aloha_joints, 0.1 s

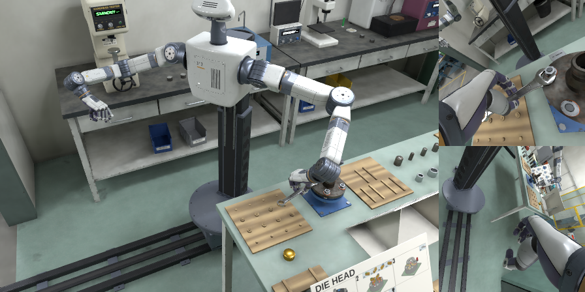R joints 17 65 -5 92 -74 99 76, 440 -421 993, 24 9 -97, -36 93 0, 22, tips 16 21 107, 17 72 108, 7 44 74, -10 40 66, -22 39 60. L joints -45 80 27 87 115 -92 -124, 293 531 905, 0 0 -100, 37 93 0, 14, tips 15 -33 124, 23 -62 125, 6 -62 125, -10 -43 56, -22 -42 51. Torso joints 750. Base. Camera 1307 775 1906, -67 -41 -61, -52 85 -1
[-0.788, 1.401, 0.479, 1.518, 2.013, -1.602, -2.165, 0.15, 0.015, -0.033, 0.124, 0.023, -0.062, 0.125, 0.006, -0.062, 0.125, -0.010, -0.043, 0.056, -0.022, -0.042, 0.051, 0.296, 1.141, -0.082, 1.608, -1.290, 1.737, 1.332, 0.23, 0.016, 0.021, 0.107, 0.017, 0.072, 0.108, 0.007, 0.044, 0.074, -0.010, 0.040, 0.066, -0.022, 0.039, 0.060, 0.750, 0.000, 0.000, 0.000]

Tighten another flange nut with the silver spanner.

[-0.797, 1.373, 0.511, 1.532, 1.988, -1.622, -2.157, 0.00, 0.017, -0.054, 0.116, 0.022, -0.052, 0.122, 0.005, -0.052, 0.121, -0.010, -0.043, 0.056, -0.021, -0.041, 0.051, 0.294, 1.142, -0.081, 1.608, -1.289, 1.736, 1.331, 0.23, 0.016, 0.022, 0.107, 0.017, 0.073, 0.108, 0.007, 0.044, 0.074, -0.010, 0.040, 0.066, -0.021, 0.039, 0.060, 0.750, 0.000, 0.000, 0.000]
